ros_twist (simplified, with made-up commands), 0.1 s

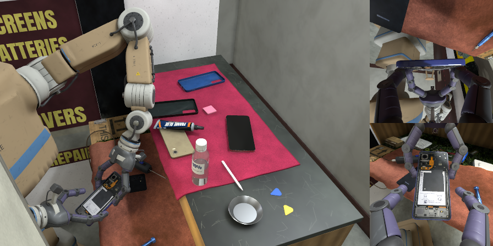R 253 138 103, 25 84 -48, 96 -29 0, 96, tips 0 -56 146, 0 56 147. L 269 186 105, -18 -59 -79, 96 -29 0, 70, tips 0 44 146, 0 -42 146. Camera 738 -223 846, -35 68 -64, 89 46 0

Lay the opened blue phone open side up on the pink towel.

right_twist: {linear: {x: -0.023, y: -0.075, z: -0.066}, angular: {x: 0.51, y: -0.15, z: 0.01}}
right_gripper: {position: 0.096}
right_thumb: {thumb_x: 0.000, thumb_y: 0.000, thumb_z: 0.000}
right_index: {index_x: 0.000, index_y: 0.000, index_z: 0.000}
left_twist: {linear: {x: 0.002, y: -0.002, z: 0.053}, angular: {x: 0.00, y: 0.00, z: 0.00}}
left_gripper: {position: 0.055}
left_thumb: {thumb_x: 0.000, thumb_y: 0.000, thumb_z: 0.000}
left_index: {index_x: 0.000, index_y: 0.000, index_z: 0.000}
